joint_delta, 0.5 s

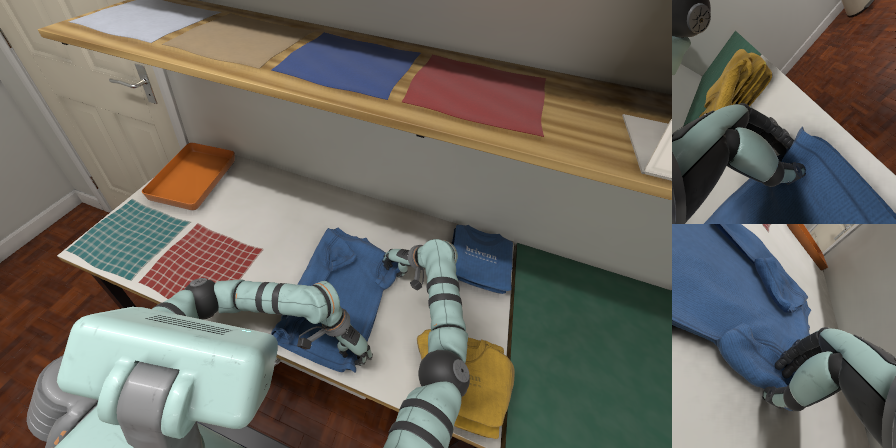R joints 83 33 -41 40 112 -78 -36, 720 -147 814, 9 0 -100, 37 93 3, 23, tips 13 22 105, 17 58 105, 3 57 105. L joints 74 19 -54 98 92 -85 16, 431 -123 814, 0 0 -100, 0 100 0, 21, tips 13 -21 105, 18 -54 106, 3 -55 105. Torso joints 146. Base. Camera 103 -170 1641, 64 22 -74, 38 -92 5

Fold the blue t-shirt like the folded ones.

R511485499473497501490485t500508500i500493500m500491500 L494510501507503500496482t500491500i500510500m500509500 B500500500
